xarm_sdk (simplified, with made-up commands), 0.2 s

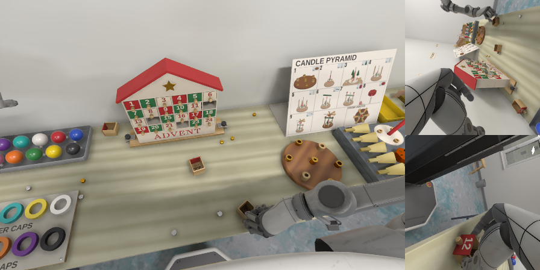R 259 -196 32, 49 27 -83, -48 88 0, 25, tips 14 22 134, 16 80 136, 7 47 80, -11 44 71. L 537 397 340, 68 -10 -72, 12 99 -3, 34, tips 13 -16 134, 16 -85 136, 7 -47 80, -11 -43 71. Base. Camera 126 -13 660, 59 -11 -80, -18 -98 0
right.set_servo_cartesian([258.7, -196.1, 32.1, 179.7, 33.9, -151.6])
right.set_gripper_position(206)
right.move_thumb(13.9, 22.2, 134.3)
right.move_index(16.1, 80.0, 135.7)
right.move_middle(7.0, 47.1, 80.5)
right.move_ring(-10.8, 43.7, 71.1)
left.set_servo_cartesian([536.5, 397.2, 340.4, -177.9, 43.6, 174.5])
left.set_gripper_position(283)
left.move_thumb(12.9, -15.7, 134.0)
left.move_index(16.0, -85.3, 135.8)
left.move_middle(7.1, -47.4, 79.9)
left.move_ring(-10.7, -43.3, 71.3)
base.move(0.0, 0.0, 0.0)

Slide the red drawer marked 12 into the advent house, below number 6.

right.set_servo_cartesian([258.6, -196.2, 32.1, 179.8, 33.9, -151.6])
right.set_gripper_position(82)
right.move_thumb(13.9, 27.2, 133.3)
right.move_index(18.1, 68.0, 133.7)
right.move_middle(7.0, 47.1, 76.5)
right.move_ring(-10.8, 43.7, 68.1)
left.set_servo_cartesian([536.6, 397.3, 340.3, -177.9, 43.6, 174.5])
left.set_gripper_position(284)
left.move_thumb(13.1, -15.4, 134.0)
left.move_middle(7.1, -47.4, 80.0)
left.move_ring(-10.3, -43.9, 71.3)
